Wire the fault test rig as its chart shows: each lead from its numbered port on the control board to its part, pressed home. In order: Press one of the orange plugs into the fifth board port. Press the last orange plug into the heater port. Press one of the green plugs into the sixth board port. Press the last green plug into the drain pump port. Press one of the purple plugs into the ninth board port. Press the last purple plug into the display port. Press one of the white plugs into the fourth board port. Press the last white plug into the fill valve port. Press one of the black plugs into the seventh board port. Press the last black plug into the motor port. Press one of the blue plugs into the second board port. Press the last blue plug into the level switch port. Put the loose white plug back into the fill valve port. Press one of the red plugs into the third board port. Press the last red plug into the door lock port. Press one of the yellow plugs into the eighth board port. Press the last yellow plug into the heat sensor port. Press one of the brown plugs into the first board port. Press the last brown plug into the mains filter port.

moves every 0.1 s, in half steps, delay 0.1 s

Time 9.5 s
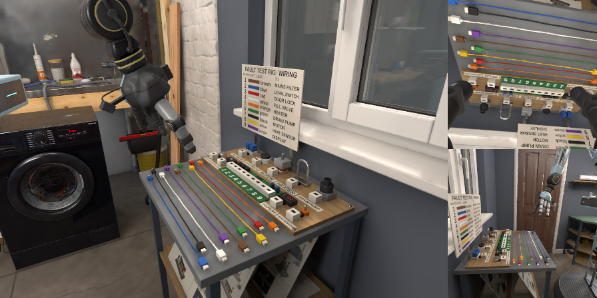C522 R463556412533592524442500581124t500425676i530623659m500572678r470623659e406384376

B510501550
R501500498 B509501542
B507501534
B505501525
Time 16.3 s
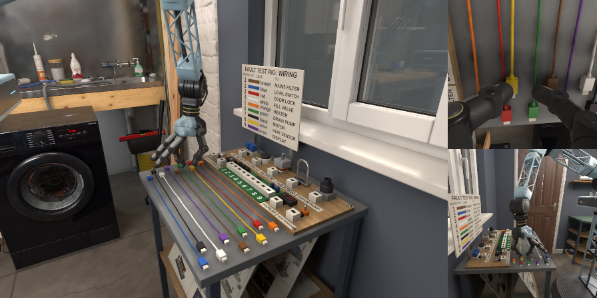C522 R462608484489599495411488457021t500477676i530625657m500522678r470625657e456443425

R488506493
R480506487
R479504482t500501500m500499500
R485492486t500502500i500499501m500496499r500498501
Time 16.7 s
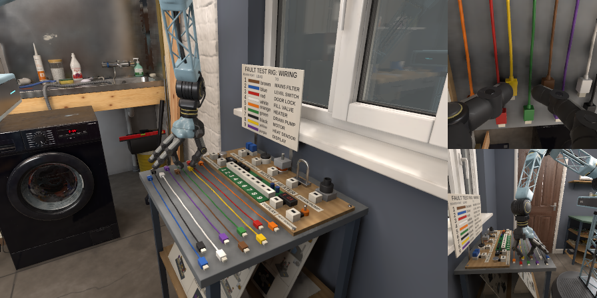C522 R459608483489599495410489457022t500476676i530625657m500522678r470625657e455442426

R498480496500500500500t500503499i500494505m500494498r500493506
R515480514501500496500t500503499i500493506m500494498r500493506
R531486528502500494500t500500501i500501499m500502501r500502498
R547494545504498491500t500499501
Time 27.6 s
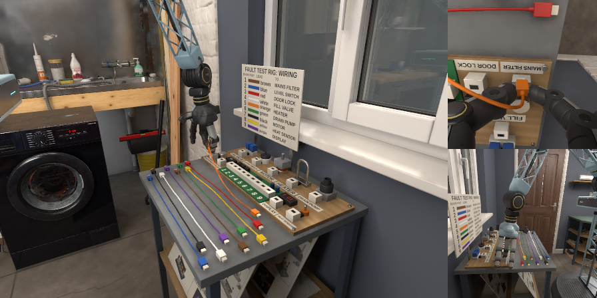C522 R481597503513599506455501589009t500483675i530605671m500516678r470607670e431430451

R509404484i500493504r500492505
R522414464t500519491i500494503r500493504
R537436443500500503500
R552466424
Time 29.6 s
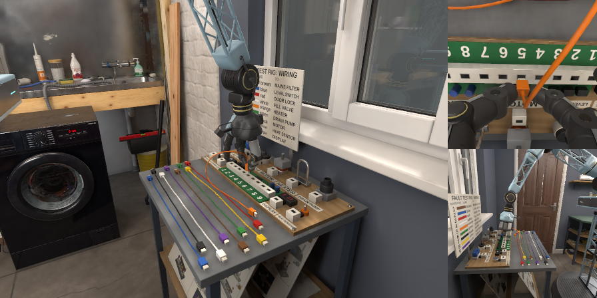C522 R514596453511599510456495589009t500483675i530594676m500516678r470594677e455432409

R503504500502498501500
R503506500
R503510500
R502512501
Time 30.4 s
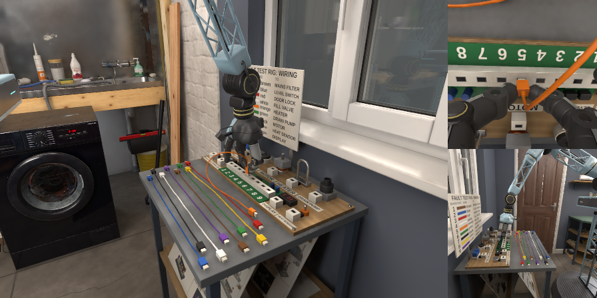C522 R515599454510599511455495589009t500483674i530594676m500516678r470594677e457435408

hold
hold
R498512499
R498516499
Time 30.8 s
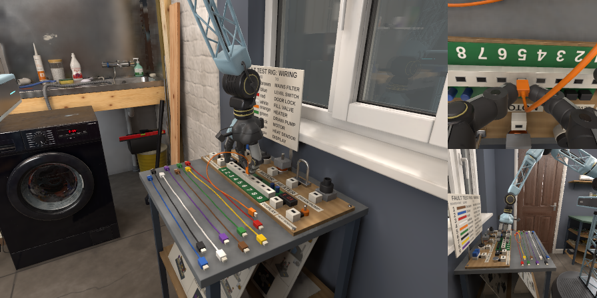C522 R515599454510599511455495589009t500483674i530594676m500516678r470594677e457435408

R498520499
R498522499
hold
hold
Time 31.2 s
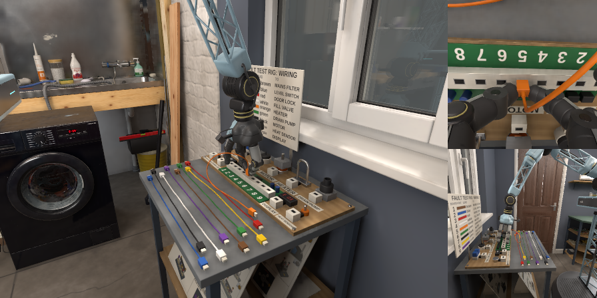C522 R515601454511599511455495589009t500483674i530594676m500516677r470594677e458436409

hold
R498504499t500517493m500472486
R498498499t500511496m500481492
R500498500t500504499m500493498
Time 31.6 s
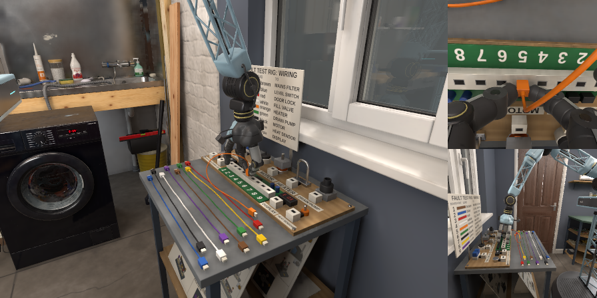C522 R515601454510599511455494589009t500483675i530594676m500516677r470594677e458436408

R500498500t500500499m500499500
Rt500500499m500500499
Rt500500499m500500499
Rt500500499m500500499
Rt500498500m500502500
Rt500497500
Rm500502500
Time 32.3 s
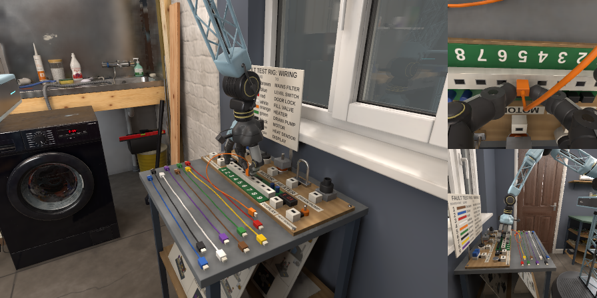C522 R515601454510599511455495589017t500479675i530594676m500519678r470594677e457436409

Ri500507497m500502500r500507497
R498496499t500498501i500517491r500517491
R498474496i500517491m500502500r500523486
R496446495t500498501i500516490r500520487
R495416494i500514489r500512491
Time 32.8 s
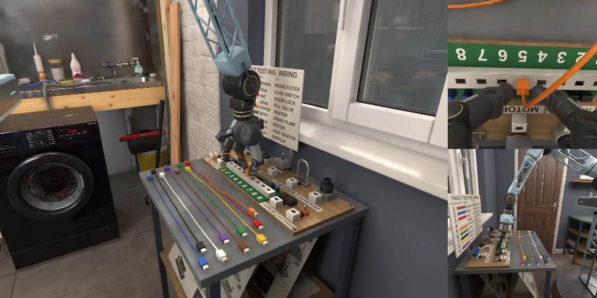C522 R515597453510599511455495589021t500477675i530610669m500521678r470612667e455431407

R495402494500498500500i500512490r500509493
R497408490500494500500i500509493
R496426485499488502500t500501500i500505496m500499500r500504496
R496454482498476503500i500501499m500497499r500501499
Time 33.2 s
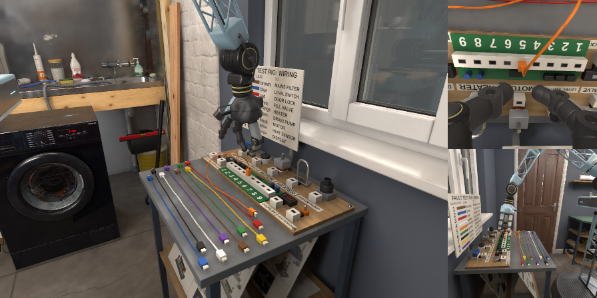C522 R513579451511599512452495588022t500477676i530624658m500522678r470623659e448419400

R498474476496468502500t500503499i500495505m500495499r500496504
R498490473497464500500t500499500i500501499m500501500r500501499
R498496473497462500500t500503499i500499501m500497499r500498501
R498502473496460499500t500499501i500503497m500502501r500503497
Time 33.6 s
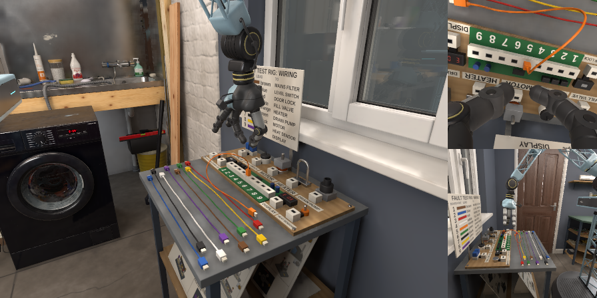C522 R513573446508599511433497574018t500478675i530622659m500519677r470622659e449417391

R498506473494460501500
R496508475494462501500
R496506472497462500500
R496506472497462500500
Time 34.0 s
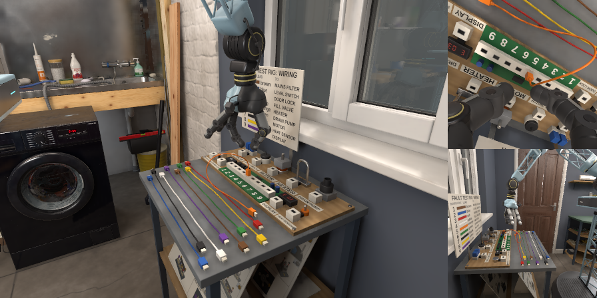C522 R512575441505599509415499552020t500477676i530624657m500520678r470624657e451419384

R496506472496462499500
R496506475496462499500
R498506473494464501500e506506479
R498504473496464502500e506508479
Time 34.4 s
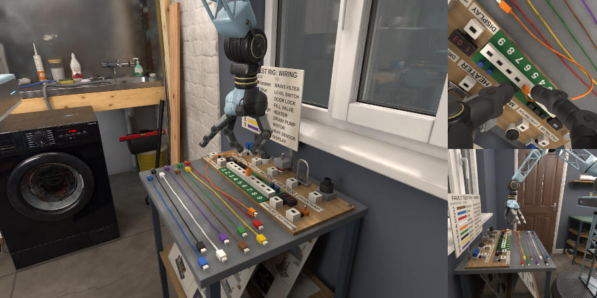C522 R511576436503600508404501529020t500477676i530625657m500520678r470624657e452421379

R498506473497462500500e505508476
R496506475496462499500e505508474
R496506475496462499500e505508474
R498506473496462499500
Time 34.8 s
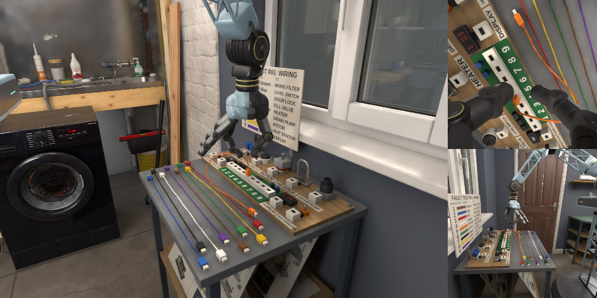C522 R511577430501600505400501502020t500477676i530625657m500520678r470624657e453422374

R498506473496462499500
R496504475494462501500
R498504476496464502500
R498504479497472500500
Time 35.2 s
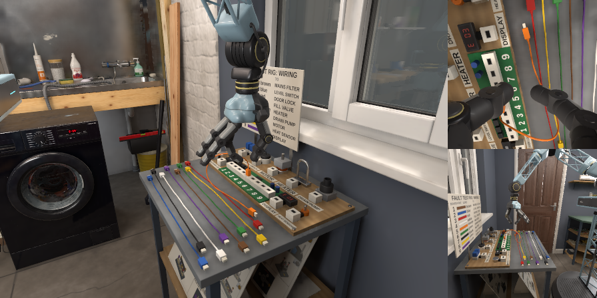C522 R510578424500600501405500470020t500477676i530625657m500520678r470624657e454424368

R499504484498480499500
R498502493498490499500
hold
hold
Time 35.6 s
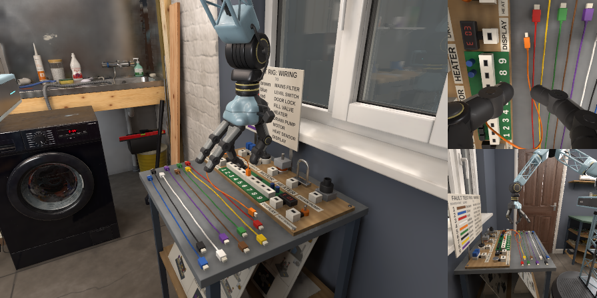C522 R510579421500600500409500458020t500477676i530625657m500520678r470624657e454424367

hold
R500500500
R501504498
R505508496498502496500
R509512494496502495500
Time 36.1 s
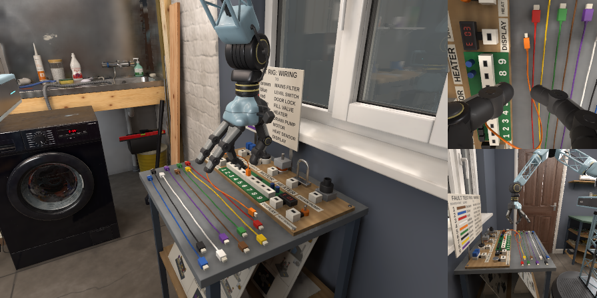C522 R510580420501600500409501459020t500477676i530625657m500520678r470624657e454425367

R511514496498504493500
R512518494496504492500
R514520491496506489500
R516522492497506488500
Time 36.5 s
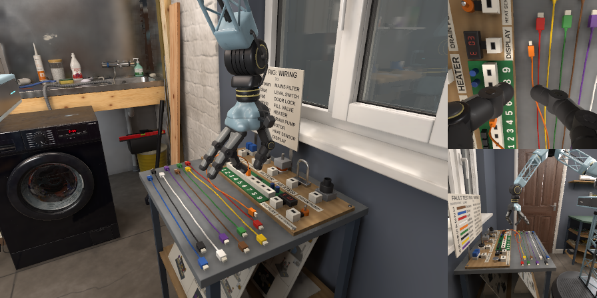C522 R513583419507600497408505462020t500477676i530625657m500520678r470624657e455425372

R519522492497506488500e503504530
R522524491497504488500e503504532
R522524491496504485500e503502540
R521522496498506483500
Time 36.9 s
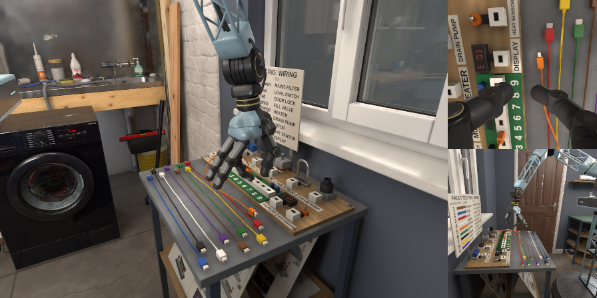C522 R517588417514599495407512465020t500477676i530625657m500520678r470624657e455426377

R521522496499506484500
R521520496502504484500
R520518497502502484500e497500555
R516514499502502487500e494500555
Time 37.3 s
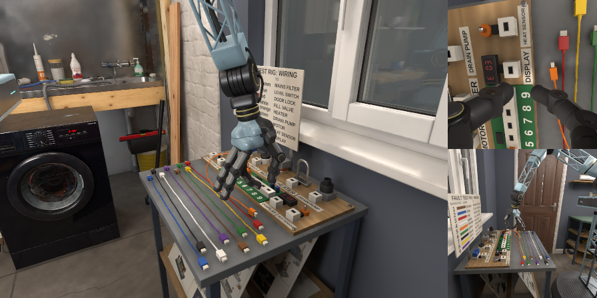C522 R522593416526596495408523468020t500477676i530625657m500521678r470624657e456426389

R512514501504502488500e493502560
R510512503506502489500e491500563
R506508505506500492500
R502506504506500495500
